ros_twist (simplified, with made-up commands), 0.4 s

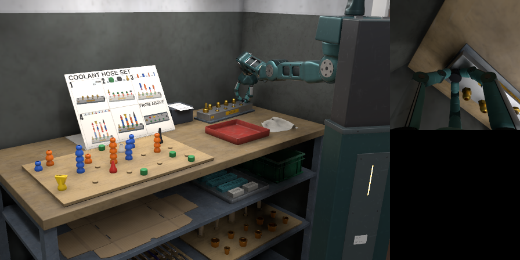R 765 96 61, 23 3 -97, -66 74 -13, 21, tips 0 -18 152, 17 10 151, -16 9 152. Base. Camera -1182 781 548, 93 -20 -31, -21 -98 2

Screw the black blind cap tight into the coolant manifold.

twist: {linear: {x: 0.000, y: 0.000, z: 0.001}, angular: {x: -0.01, y: 0.00, z: 0.07}}
gripper: {position: 0.023}
thumb: {thumb_x: 0.000, thumb_y: -0.071, thumb_z: 0.040}
index: {index_x: 0.085, index_y: 0.047, index_z: 0.062}
middle: {middle_x: -0.085, middle_y: 0.050, middle_z: 0.064}
cmd_vel: {linear: {x: 0.000, y: 0.000}, angular: {z: 0.000}}
